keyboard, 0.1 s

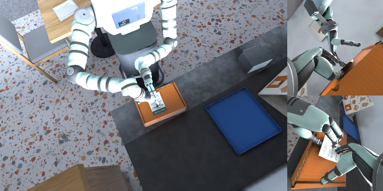R -73 808 284, -17 98 -10, 98 16 -11, 81, tips 13 -11 103, 18 89 104, 4 89 105. L -46 801 331, 33 56 -76, -19 83 53, 27, tips 13 -17 104, 18 -56 106, 3 -56 105. Base. Camera 1682, -11 92 38, 99 12 0

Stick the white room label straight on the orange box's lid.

R> a2 r1 w3 L> d2 r3 w9 x1 thumb 0 -1 0
